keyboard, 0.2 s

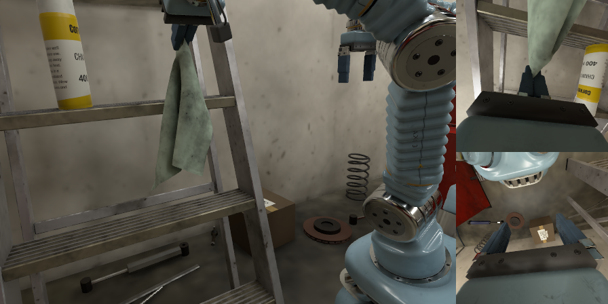R 373 14 811, 0 100 0, -89 0 -45, 94. L -91 -79 568, -39 49 78, -89 0 -45, 6. Camera 794, -1 26 97, 100 5 0

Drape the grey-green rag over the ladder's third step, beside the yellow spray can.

L> a20 w32 i1 x6
